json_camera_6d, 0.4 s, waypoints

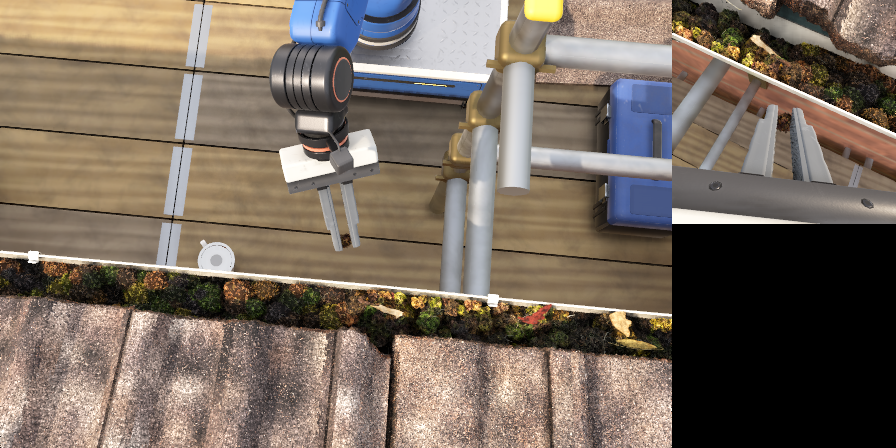R 14 22 1169, 16 76 62, -97 23 -2, 15. Camera 2141, 0 -22 -98
{"arm": {"position": [0.014, 0.022, 1.169], "rotation": [0.157, 0.603, -0.782, -0.974, 0.226, -0.021], "gripper": 0.015}}

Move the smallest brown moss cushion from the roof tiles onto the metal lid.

{"arm": {"position": [-0.048, 0.005, 1.310], "rotation": [0.129, 0.621, -0.773, -0.980, 0.198, -0.004], "gripper": 0.014}}
